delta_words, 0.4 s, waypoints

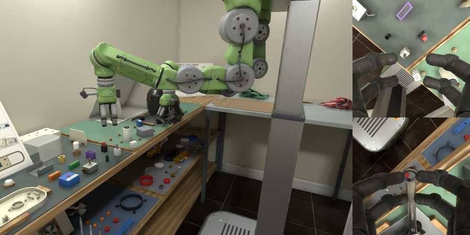R -20 373 1111, 5 100 -5, -91 3 -41, 13, tips 17 -16 130, 18 14 130, -18 11 130, -18 -12 130. L -250 301 871, 0 100 3, -35 -3 94, 35, tips 18 26 131, 18 -25 131, -18 -26 131, -18 25 130. Base. Camera 1248, 1 29 96, 100 -2 0

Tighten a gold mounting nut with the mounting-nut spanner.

R right 12 up 2 near 11 ccw 1 close 13t501509494i502485491m502485490r502516490 L right 1 near 1 tipaway 0 open 1t500500500i500500500m500500500r500500501 B500500500
